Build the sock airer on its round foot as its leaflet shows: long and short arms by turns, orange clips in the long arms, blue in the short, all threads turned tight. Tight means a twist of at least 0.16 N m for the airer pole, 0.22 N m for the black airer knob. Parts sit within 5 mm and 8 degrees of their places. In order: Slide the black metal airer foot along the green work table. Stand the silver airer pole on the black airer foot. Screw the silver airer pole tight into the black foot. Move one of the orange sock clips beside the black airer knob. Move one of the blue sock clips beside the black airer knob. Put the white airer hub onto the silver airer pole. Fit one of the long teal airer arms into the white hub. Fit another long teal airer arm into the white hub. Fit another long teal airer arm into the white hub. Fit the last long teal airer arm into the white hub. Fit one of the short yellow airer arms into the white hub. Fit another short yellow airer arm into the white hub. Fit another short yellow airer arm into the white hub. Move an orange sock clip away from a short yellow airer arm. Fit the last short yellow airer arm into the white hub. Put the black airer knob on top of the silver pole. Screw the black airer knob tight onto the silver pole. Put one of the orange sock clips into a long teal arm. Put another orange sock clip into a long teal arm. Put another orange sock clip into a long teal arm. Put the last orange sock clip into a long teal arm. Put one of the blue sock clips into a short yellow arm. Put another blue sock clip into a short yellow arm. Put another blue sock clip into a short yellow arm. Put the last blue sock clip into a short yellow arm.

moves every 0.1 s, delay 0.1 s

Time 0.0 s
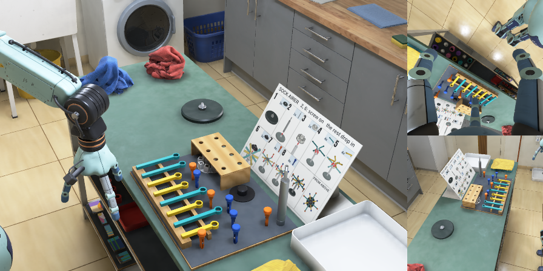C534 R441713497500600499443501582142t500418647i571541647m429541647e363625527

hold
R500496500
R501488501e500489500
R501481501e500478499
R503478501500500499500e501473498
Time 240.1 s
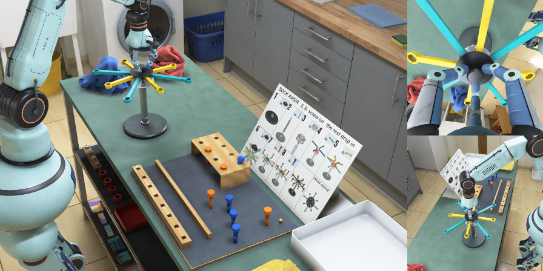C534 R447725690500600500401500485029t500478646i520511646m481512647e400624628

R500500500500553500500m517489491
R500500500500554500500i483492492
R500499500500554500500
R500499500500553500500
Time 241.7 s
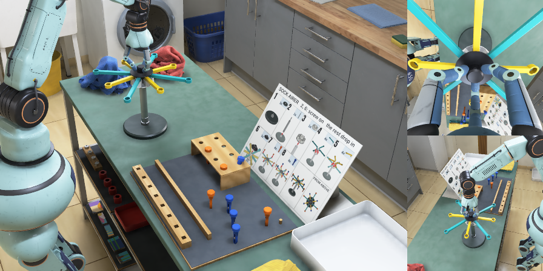C534 R447726690501600499600500503027t500478646i519510646m482511647e400624628

R500499500500555500500
R500500501500555500500
R500500501500554500500
R500499500500553500500
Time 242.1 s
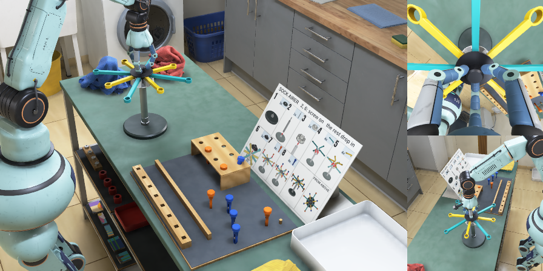C534 R446726690500600499570499429027t500478646i519510646m482511647e400624628

R500500500500554500500
R500500500500554500500
R500499500500553500500
R501499501500550500500
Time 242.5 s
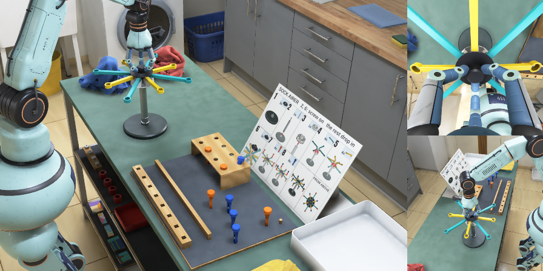C534 R446726690500600500496500400027t500478646i519510646m482511647e400624628

R500500501500532500500
R500500500
hold
R500499500500500500500
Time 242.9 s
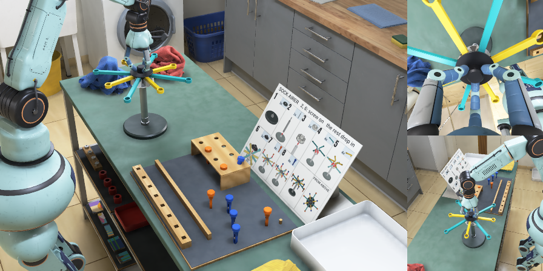C534 R446726690500600500459500409027t500478646i519510646m482511647e400624628

hold
Rt500509496i487495494m512491494
R501499500500498500500t500503499i495498499m504497499
R501500500500496500500t500499500i501500500m499501500
R500500500500494500500t500497500i503501500m498502500
R500500500500490500500t500495500i505502500m496502500
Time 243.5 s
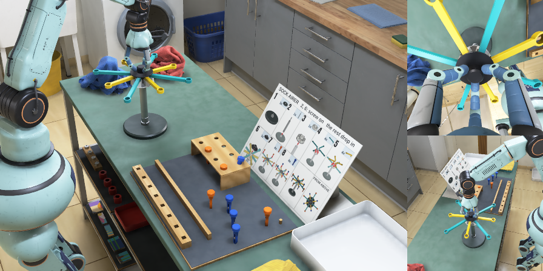C534 R447726690500600500462500408030t500477646i520511647m480512647e400624628

R500500500500481500500
R500500500500471500500t500498500m497502500
R500500500500459500500t500499500i501501500m498501499
R500500500500449500500t500499500
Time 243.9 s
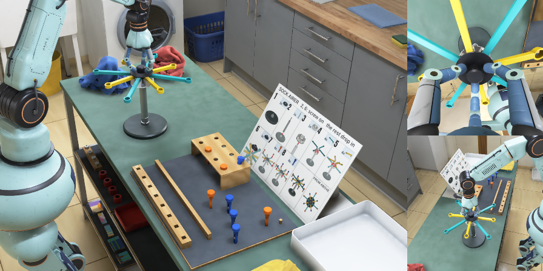C534 R447725690500600500489500401039t500473646i524513647m477514647e400624628

R500500500501445500500i500501500
R500500500501444500500
R500500500500444500500
R500500500500445500500
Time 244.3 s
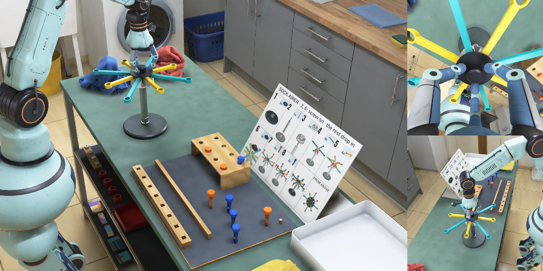C534 R447726690500600500565500424040t500472646i524514647m476514646e400624628

R500500500500445500500
R500500500500445500500
R500500500500444500500
R500500500500445500500
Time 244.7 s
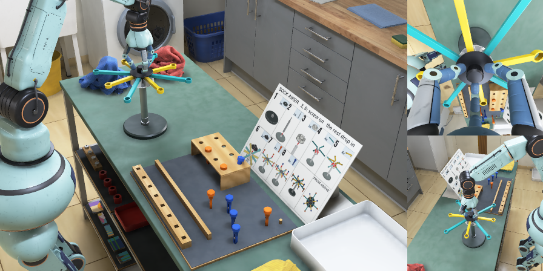C534 R447725690500600500600500498040t500472646i524514647m475514646e400624628

R500500500500445500500
R500500500500444500500
R500500500500444500500
R500500500500445500500
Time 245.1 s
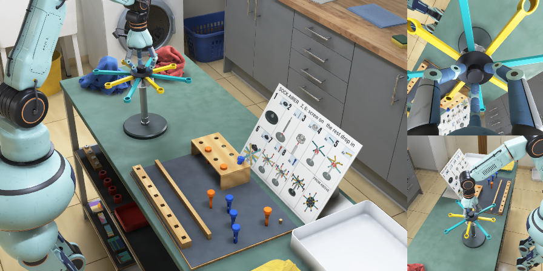C534 R447726690500600500568500574040t500472646i524514647m475514646e400624628

R500500500500444500500
R500500500500444500500
R500500500500443500500
R500500500500444500500
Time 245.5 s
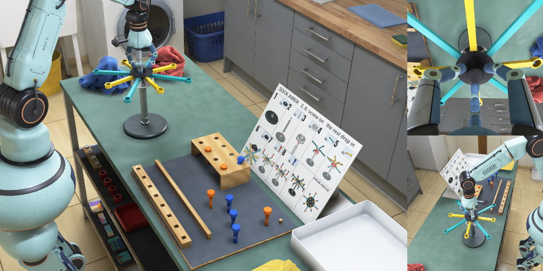C534 R447726690500600500490500599040t500472646i524514647m475514646e400624628

R500500500500444500500
R500500500500445500500
R500500500500444500500
R500500500500445500500
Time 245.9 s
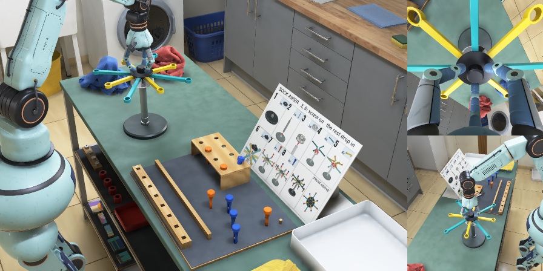C534 R447726690500600500419500558040t500472646i524514647m475514646e400624628

R500500500500444500500
R500500500500444500500
R500500500501443500500
R500500500501448500500
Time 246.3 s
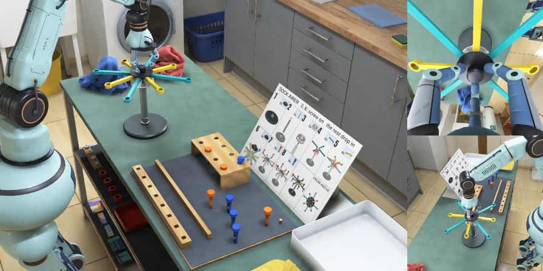C534 R447726690500600499402500478040t500472646i524514647m475514646e400624628

R500500500500467500500
hold
hold
hold
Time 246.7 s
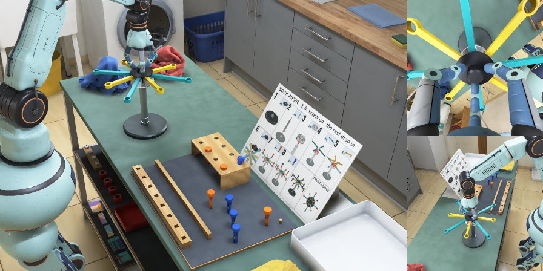C534 R447726690500600500425500433040t500472646i524514647m475514646e400624628

R500500500500502500500t500504500i495497500m504498500
R500500500500505500500
R500500500500509500500t500504500
R500500500500515500500t500504500i495497499m504498500
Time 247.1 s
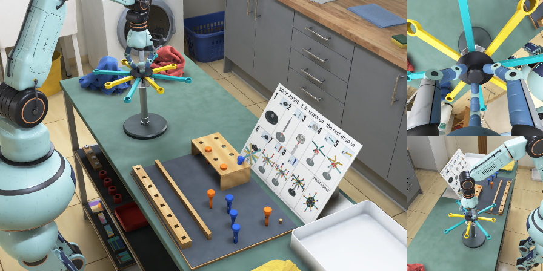C534 R447726690500600500423500436035t500475646i521512647m478513646e400624628

R500500500500530500500t500504500i499500499m504498500
R500500500500545500500t500504500m499500500
R500500500500553500500t500502499i494498498m503497498
R500500500500554500500t500507497i487494495m509493495
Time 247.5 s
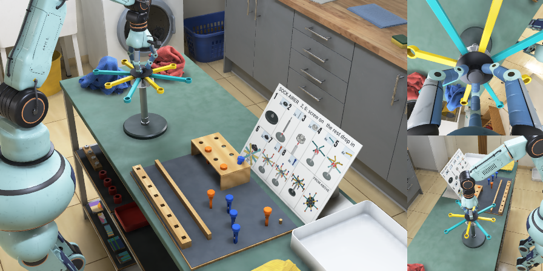C534 R447725690500600500403500475031t500478647i521511647m480513647e400624628

R500500500500553500500t500511494i481491491m516489492
R500500501500554500500t500512494m516490492
R500500501500554500500
R500500500500554500500
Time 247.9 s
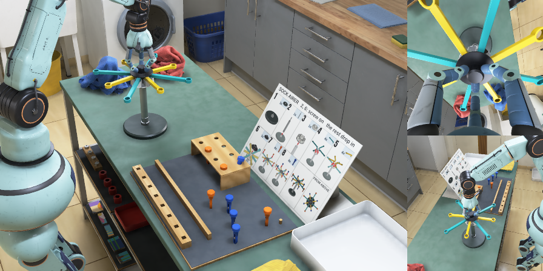C534 R447726690501600500416500554028t500479646i520510646m481511646e400624628

R500500500500554501500
R500500501500554501500
R500500501499554500500
R500499501499554500500
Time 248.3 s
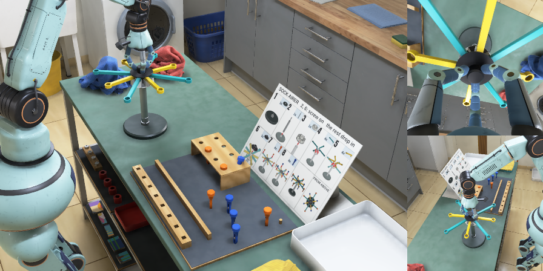C534 R447726690500600500482500598028t500478646i520510646m481511646e400624628

R501500500500553500500
R501500500500554500500
R500499500500554500500
R500500500500554500500
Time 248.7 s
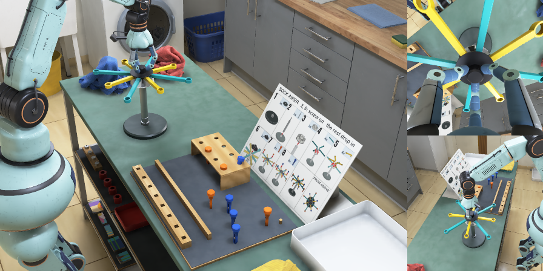C534 R446726690500600500559500581028t500478646i520509646m481511646e400624628

R501500500500554500500
R501500500500554500500
R500500500500553500500
R500499500500553500500
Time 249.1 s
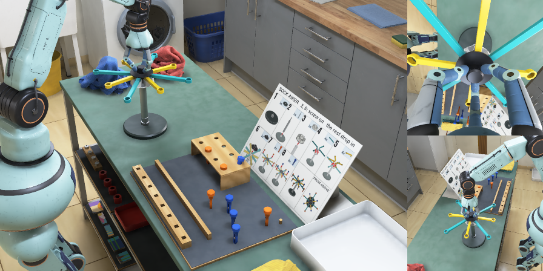C534 R447726690500600500599500512028t500478646i519509646m481511646e400624628

R500500500500554500500
R500500500500554500500
R500499500500554500500
R501500500500554500500
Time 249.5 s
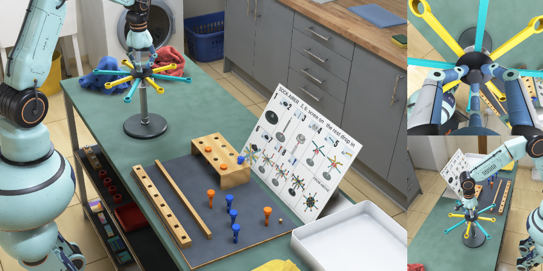C534 R446726690500600500577500436028t500478646i519510646m481511646e400624628

R500500500500554500500
R500499500500554500500
R500500500500554500500
R500500500500550500500
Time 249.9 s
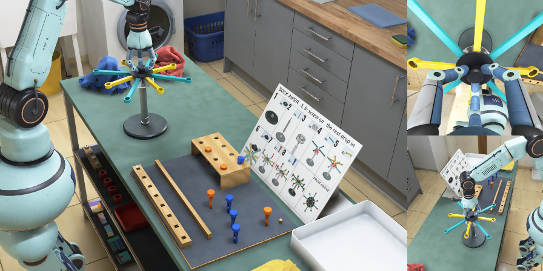C534 R447726690500600500505500400028t500478646i519510646m481511646e400624628

R500499500500531500500
R500499500500511500500
Rt500510496i485494494m513494494
Rt500508497i488495495m511495496
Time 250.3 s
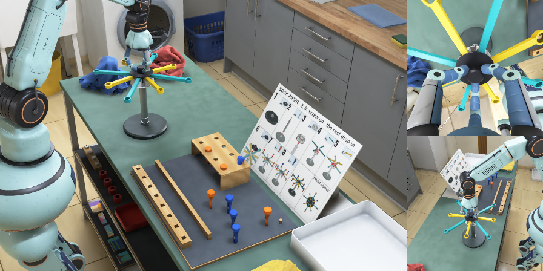C534 R447726690500600500458500409028t500478646i519510646m481511646e400624628

hold
hold
R500500500500498500500t500504499i494497498m506497498
R500500500500496500500t500500499i500499500m501500500
R500500500500493500500t500498500i502501500m498501500
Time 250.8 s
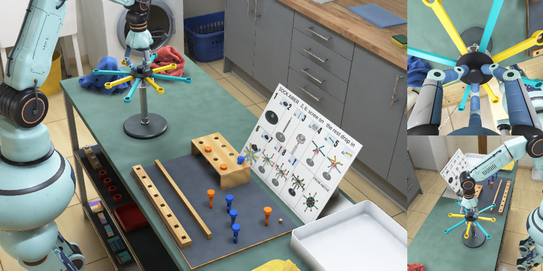C534 R447726690500600500460500408029t500478646i520510647m480511646e400624628

R500500501500490500500t500496500i504502500m497502500
R500500501500481500500
R500500500500471500500
R500500499500459500500t500499500i502502500m499501500
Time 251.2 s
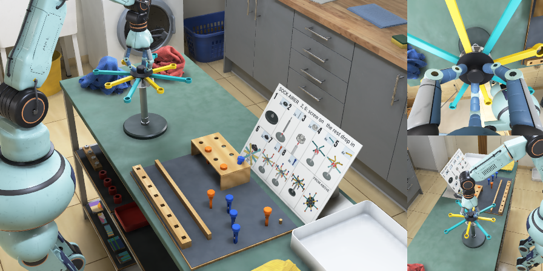C534 R447726690500600500483500401036t500474646i523512647m477513647e400624628

R500500499500450500500t500499500m499501500
R500500500500445500500t500498500m498501500
R500500500500444500500
R500500500500443500500
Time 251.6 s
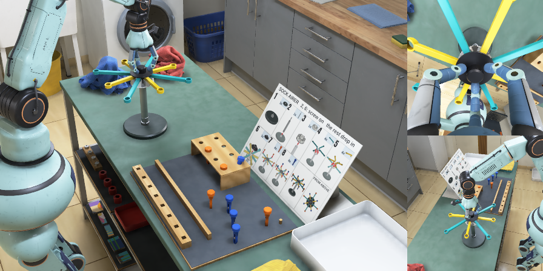C534 R447726690500600500555499417040t500472646i525514647m476514647e400624628

R500500500500444500500
R500500500500445500500
R500500500500444500500
R500500500500444500500
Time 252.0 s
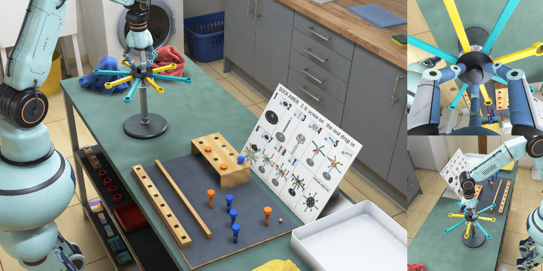C534 R447726690501600500599499486041t500472646i525514647m475514647e400624628

R500500500500444500500
R500500500500444500500
R500500500500443501500
R500500500500444501500
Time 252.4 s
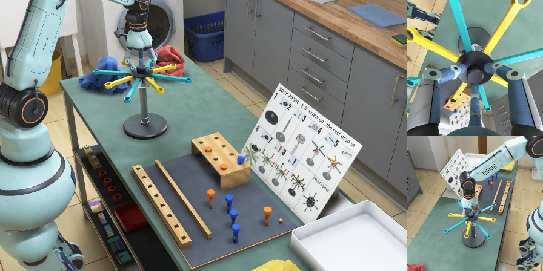C534 R446726690501600500576500566041t500472646i525514647m475514647e400624628

R501500500500444500500
R500500500500444500500
R500500500500444500500
R500500501500444500500
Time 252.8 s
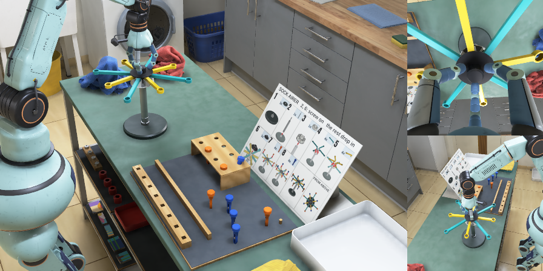C534 R447726690500600499501501600041t500472646i525514647m475514647e400624628

R500500500501444500500
R500501500501444500500
R500500500500443500500
R500500500500445499500
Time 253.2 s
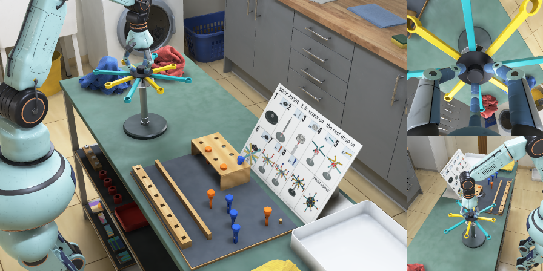C534 R447726690500600500426500567041t500472646i525514647m475514647e400624628

R500500500500444500500
R500500500500444500500
R500500500500443500500
R499500500500444500500
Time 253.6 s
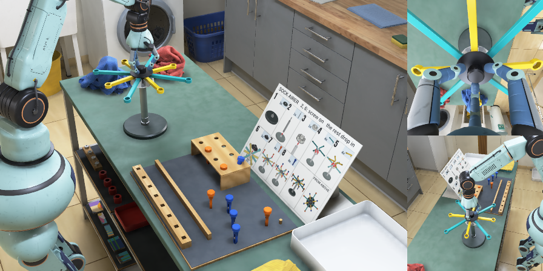C534 R447726690500600500401500488041t500472646i525514647m475514647e400624628

R500500500500448500500
R500500500501468500500
R500500500501489500500
hold
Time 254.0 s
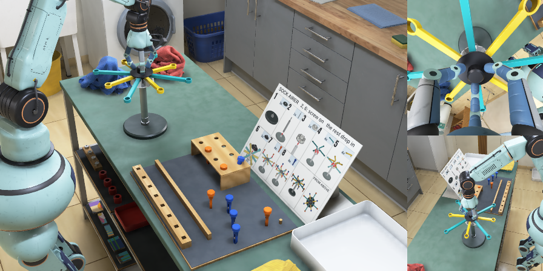C534 R447726690500600500425500433041t500472646i525514647m475514647e400624628

hold
R500500500500502500500t500504500i495498500m504497500
R500500500500505500500
R500500500500509500500t500504500i495498500m504498500
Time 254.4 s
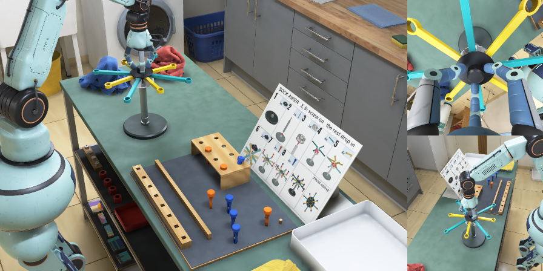C534 R447726690500600500424500435037t500473646i523513647m477513647e400624628

R500500500500515500500t500504500i495497500m505498500
R500500500499530500500t500504501i499500500m505498500
R500500500499545500500t500504501m500499500
R500500500500552500500t500506498i489495496m508494496
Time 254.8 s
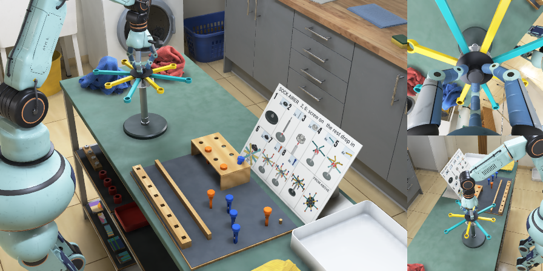C534 R447726690500600500406500465031t500477647i521511647m480513647e400624628

R500500500500554500500t500517491i474486485m523485486
R500500500500555500500t500528483i462480472m535478473
R500500501500554500500t500530480i461479468m537478469
R500499501500554500500t500529481i462479469m536478470
